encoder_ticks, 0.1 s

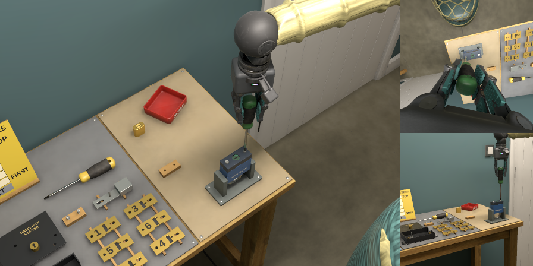R joints 116 12 89 108 -65 -87 -75, 530 188 293, 2 -1 -100, 17 99 0, 31. Torso joints 611. Camera -180 530 1262, 57 -18 -80, -31 -95 0
3366,2182,3061,3273,1304,1058,1193,31,611

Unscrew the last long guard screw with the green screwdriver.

3323,2182,3096,3271,1283,1024,904,17,611
